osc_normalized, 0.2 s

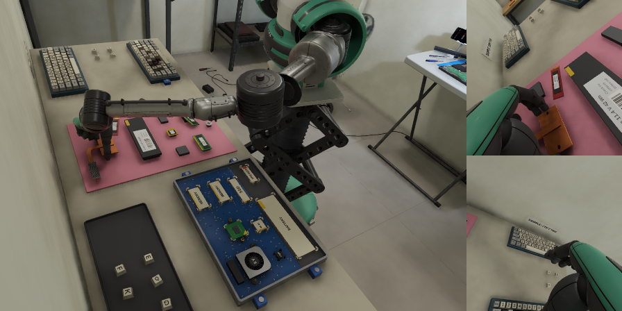R 489 -86 290, 0 0 -100, 100 0 0, 96, tips 15 -12 123, 21 106 124, 4 106 125, -13 107 122, -28 104 102. L 616 269 20, 1 -3 -100, -34 94 -3, 66, tips 15 -6 124, 24 -86 125, 6 -87 125, -10 -40 66, -21 -39 60. Base. Camera 465 945 620, -21 -71 -67, -98 17 14

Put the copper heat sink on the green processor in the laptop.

[0.000, 0.000, 0.000, 0.000, 0.000, 0.000, -1.00, 0.000, 0.000, 0.000, 0.000, 0.000, 0.000, 0.000, 0.000, 0.000, 0.000, 0.000, 0.000, 0.000, 0.000, 0.000, 0.000, 0.000, 0.000, 0.000, 0.000, 0.000, 0.01, 0.003, -0.056, 0.000, 0.001, 0.032, 0.000, 0.000, 0.034, -0.006, 0.001, 0.002, -0.012, 0.001, 0.000, -0.021, 0.000, 0.000, 0.000]
